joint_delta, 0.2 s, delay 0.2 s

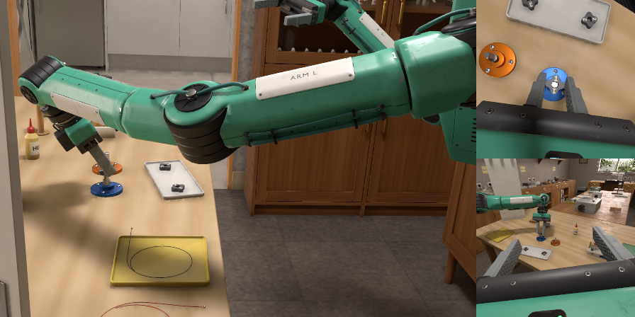R joints 35 36 -8 102 -75 64 -52, 641 -214 1079, 37 93 -7, 92 -36 17, 110. L joints 69 25 -55 40 -92 103 -112, 732 278 814, -28 -44 -85, -83 56 -1, 29. Torso joints 564. Camera -66 1156 1285, 46 -81 -36, -86 -51 5

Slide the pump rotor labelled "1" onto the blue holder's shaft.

L496495497488497491490472
